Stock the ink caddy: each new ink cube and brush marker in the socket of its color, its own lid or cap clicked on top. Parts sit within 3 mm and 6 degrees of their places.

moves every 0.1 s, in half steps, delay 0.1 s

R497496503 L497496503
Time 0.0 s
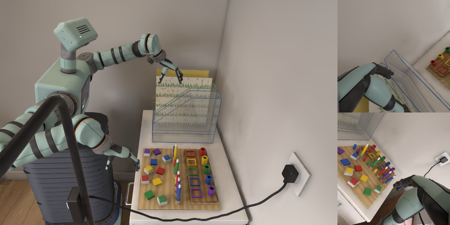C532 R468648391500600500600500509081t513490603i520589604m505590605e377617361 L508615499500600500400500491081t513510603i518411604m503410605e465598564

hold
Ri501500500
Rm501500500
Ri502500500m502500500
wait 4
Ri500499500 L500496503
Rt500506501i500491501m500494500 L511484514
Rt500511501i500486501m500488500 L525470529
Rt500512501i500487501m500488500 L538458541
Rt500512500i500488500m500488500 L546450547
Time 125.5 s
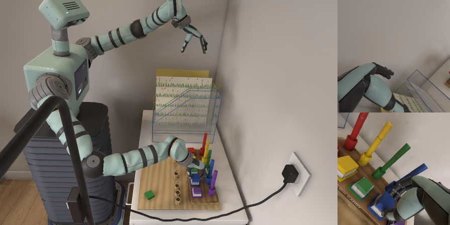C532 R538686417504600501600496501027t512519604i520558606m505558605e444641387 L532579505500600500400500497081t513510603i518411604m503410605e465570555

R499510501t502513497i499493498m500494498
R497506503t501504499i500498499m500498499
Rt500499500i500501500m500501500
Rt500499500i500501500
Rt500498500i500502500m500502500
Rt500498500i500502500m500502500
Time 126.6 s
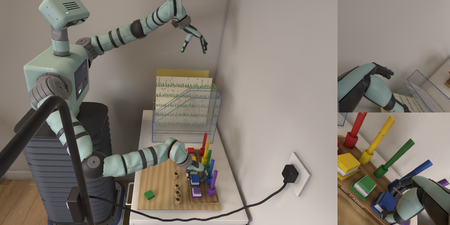C532 R538688417504600501600496500037t512515604i520564605m506564605e444642388 L532579505500600500400500497081t513510603i518411604m503410605e465569555

hold
R493480498
R483466497500504500500t500497500i500503500m500503500
R461470491500516500500e481492474
R438480482499528501500
R421492476499542501500
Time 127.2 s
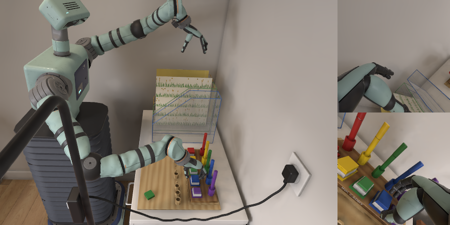C532 R534684416505600501600496495040t513513604i520566606m506566605e441641384 L533579505500600500400500497081t513510603i518411604m503410605e465569555

R411502472500552500500
R411506472500556500500
R413510473499558501500
R413510473497560503500
R413510473499558501500
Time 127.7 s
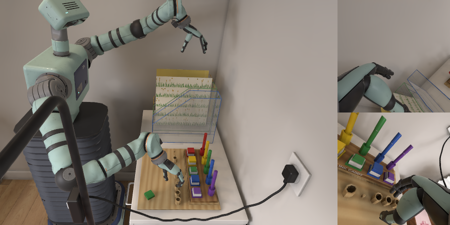C532 R509685407504600499583496445042t513512604i520566605m506567605e424649378 L532579505500600500400500497081t513510603i518411604m503410605e465570555

R417510475499548501500
R427510479497536503500
R448514487497524503500
R468516493499514501500e483510503
R484510498
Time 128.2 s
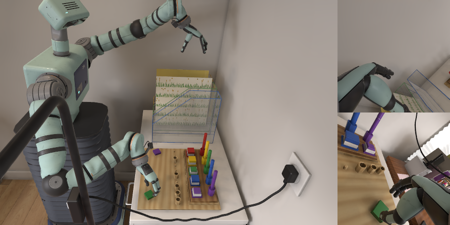C532 R491688402503600496560496420042t513512604i520566605m506567605e414656380 L532579505500600500400500497081t513510603i518411604m503410605e465570555

hold
hold
hold
R497512500
R497526500t500503500i500497500m500497500
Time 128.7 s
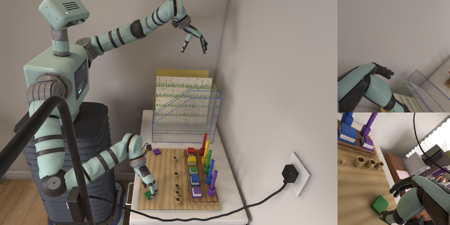C532 R490690401502600496558496419042t513512604i520566605m506567605e413656380 L533579505500600500400500497081t513510603i518411604m503410605e466570555

R497526500t500506500i500495500m500495500
R499520501i500494500m500495500
R497510503t500504500i500494500m500495500
Rt500504500i500494500m500495500
R499498501t500501500i500494500m500495500
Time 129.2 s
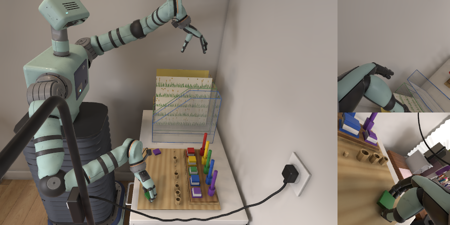C532 R489696401502600496558496419030t513518604i520560606m506561605e412656380 L532579505500600500400500497081t513510603i518411604m503410605e465570555

Rt500502500i499498500m500499500
R500496503t501509498i499496498m500497498
R506486506500498500500t501516497i499493498m499494498
R515474513500494500500t501517496m499493498
R536472526500482500500i499491498m499493498
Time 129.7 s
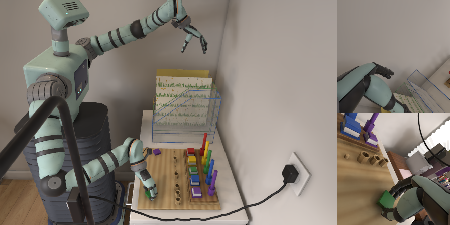C532 R491694402502600497560496420027t513519604i520559605m505559605e414656381 L532579505500600500400500497081t513510603i518411604m503410605e466570555

R558474539499470499500i499490498m500492498e555478502
R573476549500458497500
R581474552501448499500t502516496
R584472555501442499500
R584474555501438499500
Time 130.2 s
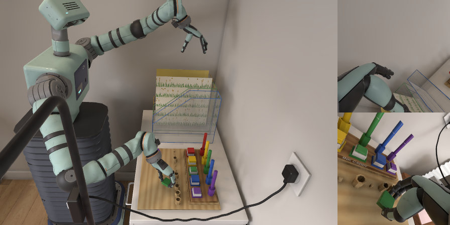C532 R512688415503600498587496451027t513519604i521558606m506559605e430649382 L533579505500600500400500497081t513510603i518411604m503410605e465570555

R584474555501438499500
R584474555501442499500
R579478552501452499500
R569486545500462497500
R549498533500476497500
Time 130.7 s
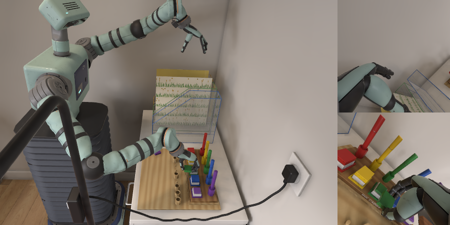C532 R534684429504600499600496498027t513519604i521558606m506559605e446641389 L533579505500600500400500497081t513510603i518411604m503410605e465570555

R527506522501488499500
R510504510
hold
hold
hold
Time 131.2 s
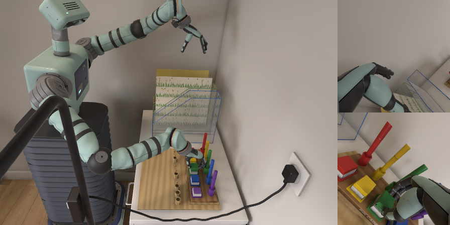C532 R538685431504600500600496503027t513519604i521558606m506559605e449641392 L532579505500600500400500497081t513510603i518411604m503410605e465570555

R496508499499502501500
R496518499497506500500t501512497i499493498m500494498
R497512500t500504499i500498499m500498499
Rt500499500i500501500m500501500
R496498501t500499500i500502500m500502500
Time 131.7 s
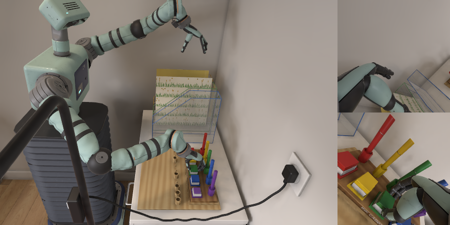C532 R538688431504600499600496500028t513518604i521558605m506559605e449642393 L533579505500600500400500497081t513510603i518411604m503410605e465570555

Rt500499500i500502500m500502500
Rt500498500i500502500m500502500
Rt500497500i500503500m500503500
Ri500503500
Rt500499500i500503500
hold
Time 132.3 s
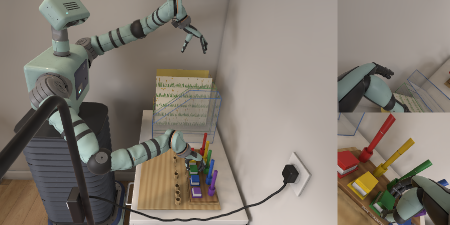C532 R538688431504600499600496500036t513515604i521563605m506563605e448642393 L533579505500600500400500497081t513510603i518411604m503410605e465570555

Ri499500500
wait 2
R494482506499500501500
R486468511499498501500t500498500i500503500m500503500
R467470526500492500500
R446480542500486500500
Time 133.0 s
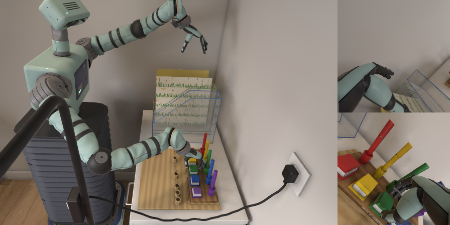C532 R536684433504600499600496502039t512514604i520565605m506565605e448642391 L533579505500600500400500497081t513510603i518411604m503410605e465570555

R431492553501480501500e482506484
R424502563501474501500e480508486
R421508566501472501500
R420510567501470501500
R421510566501468501500
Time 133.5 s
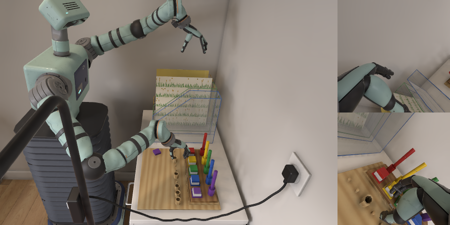C532 R517684448504600500597496524041t512513604i520566605m506567605e441645388 L532579505500600500400500497081t513510603i518411604m503410605e465570555

R421510566501470501500
R427510560501476501500
R437510550501482501500
R456512535500488500500
R474514522500494500500
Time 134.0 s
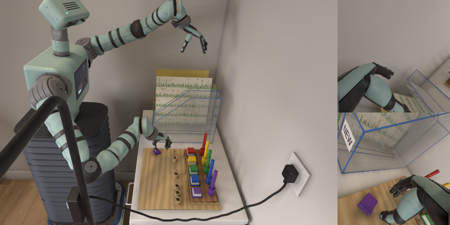C532 R498688464504600501589496545041t512513604i520566605m506567605e437650389 L532579505500600500400500497081t513510603i518411604m503410605e465570555

R489508511
hold
R497498500
hold
hold
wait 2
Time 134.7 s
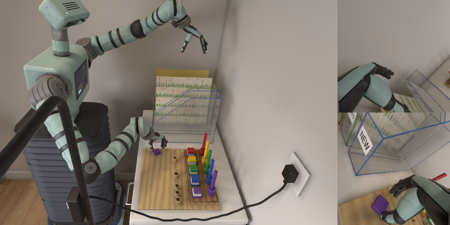C532 R496690465503600502589496546041t512513604i520566605m506567605e437651389 L532579505500600500400500497081t513510603i518411604m503410605e465570555

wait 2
R499512501500498500500
R499526501501498499500t500503500i500497500m500497500
R497526500t500506500i500495500m500495500
R497520500i500495500m500495500
R497510503t500504500i500494500m500495500
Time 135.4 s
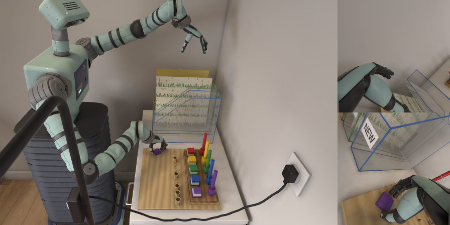C532 R496696465504600502588496547033t512517604i520562605m506563605e435653390 L532579505500600500400500497081t513510603i518411604m503410605e465570555

Rt500504500i500495500m500495500
Rt501501500i500494500m500495500
Rt501502500i500498500m500499500
R500498500t501509498i500496498m499497498
R503488494t502515496i499494498m499494497
R509476486t502518496i499493498m499493497
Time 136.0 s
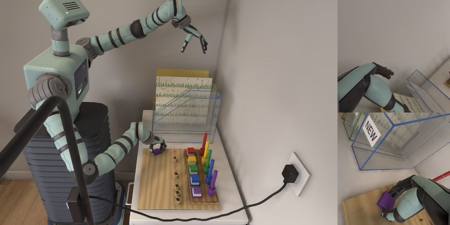C532 R496696465504600502588496547028t512518604i520558605m505559605e435653390 L532579505500600500400500497081t513510603i518411604m503410605e466570555

R522474468499504499500i499491498m500492498
R535478447499510499500t501516496
R545480434500514500500
R552480424500516500500
R555478419500518500500
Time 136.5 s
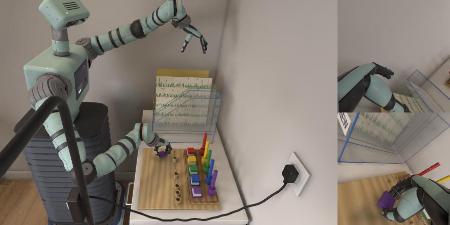C532 R505691452504600502592496540027t512519604i520558605m506559605e436646383 L532579505500600500400500497081t513510603i518411604m503410605e465570555

R553478420499520499500
R553480420499520499500
R553480420499520499500
R555480421500522500500
R555480421500522500500
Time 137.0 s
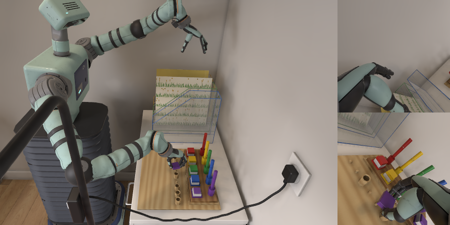C532 R519686431504600501597495524027t512519604i520558605m506559605e436640379 L532579505500600500400500497081t513510603i518411604m503410605e465570555

R553482420499520499500
R552486421497518500500
R549490430499514499500
R540496441499510499500
R527504459499506499500
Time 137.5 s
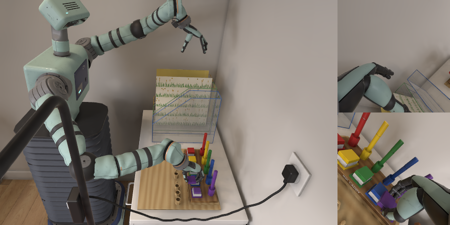C532 R535683409504600501600496506027t512519604i520558605m506559605e441635379 L533579505500600500400500497081t513510603i518411604m503410605e465570555

R514510478499504499500
R504506490
hold
hold
hold
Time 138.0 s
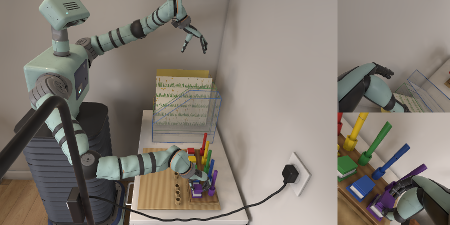C532 R539685402504600500600496503027t512519604i520558605m506559605e443635381 L532579505500600500400500497081t513510603i518411604m503410605e465570555

hold
hold
R499496504
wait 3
R493506501499502501500
R492516500499506501500t501512497i499494499m500494498
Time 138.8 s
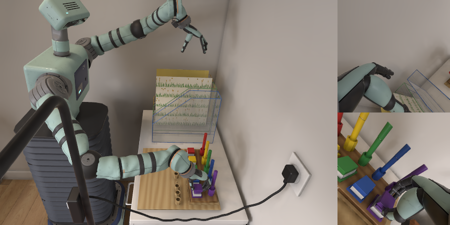C532 R539686402504600499600496502027t512519604i520558605m506559605e443635381 L532579505500600500400500497081t513510603i518411604m503410605e465570555

R496512501t500504499i500498499m500498499
Rt500499500i500501500m500501500
Rt500499500i500501500m500501500
Rt500499500i500502500m500502500
Rt500498500i500502500m500503500
Rt500498500i500503500
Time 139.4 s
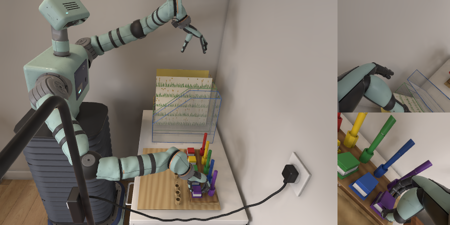C532 R539688402504600499600496500032t512517604i520561605m506562605e443636382 L532579505500600500400500497081t513510603i518411604m503410605e465570555

Rm500502500
hold
hold
Rt501500500
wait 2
R497482503500498503500
R497470506500498506500t500503500i500497500m499497500
R498468507500498506500t500505500i500495500m499495500
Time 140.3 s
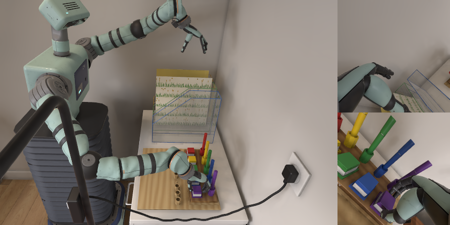C532 R539686402502600499600498501035t513515604i520563605m506563605e444634381 L533579505500600500400500497081t513510603i518411604m503410605e465570555

R497472506501496504500m500495500
R499480504t500504500i500495500m500495500
R497490503500500500500t500503500i500495500m500495500
Rt500503500i500495500m500495500
Rt500504500i500495500m500495500
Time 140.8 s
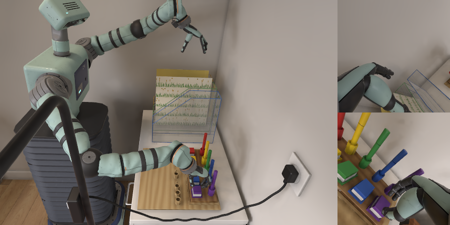C532 R538682403500600500600500503022t513521604i520555605m505556605e444633381 L533579505500600500400500497081t513510603i518411604m503410605e465570555

Rt500504500i500495500m500495500
Rt500504500i500495500m500495500
Rt500504500i500495500m500495500
Rt500504500
Rt500504500
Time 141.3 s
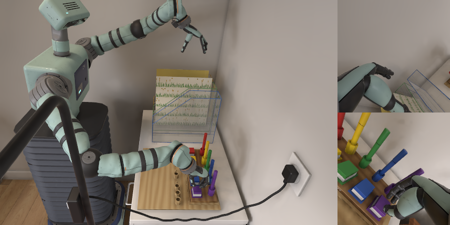C532 R538682403500600500600500503009t513527604i520548605m505548605e444633381 L532579505500600500400500497081t513510603i518411604m503410605e465570555

Rt500504500
R499500501t500504499i499497499m500497499
R499516501t499502500i499500500m500499500
R499532501t500505499i499497499m500497499
R499536501t501512496i499494498m500495497
